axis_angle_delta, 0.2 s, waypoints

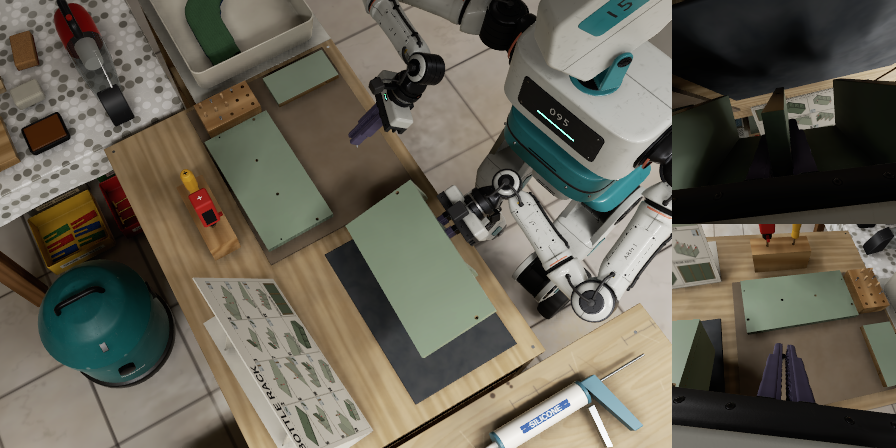R 411 -319 194, 50 -28 -82, -49 -87 -1, 6. L 487 -56 108, 90 -20 -37, 25 97 7, 16. Base. Camera 937 314 1628, -22 -32 -92, -75 66 -5

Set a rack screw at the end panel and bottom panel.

right position: -0.8 5.6 0.0; rotation: -0.01 0.00 -1.00 6.6; gripper: 0.0
left position: 0.0 -0.7 -2.0; rotation: -0.39 -0.92 0.07 16.7; gripper: 0.0
